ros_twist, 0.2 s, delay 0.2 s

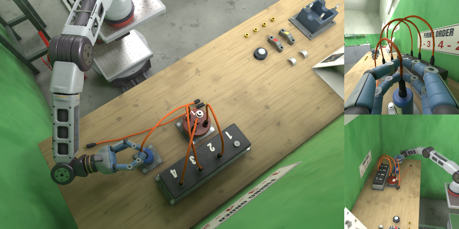R 958 -261 151, 37 93 3, 93 -37 -4, 2, tips 19 -9 144, 18 9 144, -18 8 145, -18 -9 144. Base. Camera 1145 -248 926, -29 18 -94, 56 83 -2

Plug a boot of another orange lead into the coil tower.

twist: {linear: {x: 0.000, y: 0.000, z: 0.010}, angular: {x: 0.00, y: 0.00, z: 0.00}}
gripper: {position: 0.000}
thumb: {thumb_x: 0.000, thumb_y: 0.000, thumb_z: 0.000}
index: {index_x: 0.000, index_y: 0.000, index_z: 0.000}
middle: {middle_x: 0.000, middle_y: 0.000, middle_z: 0.000}
ring: {ring_x: 0.000, ring_y: 0.000, ring_z: 0.000}
cmd_vel: {linear: {x: 0.000, y: 0.000}, angular: {z: 0.00}}
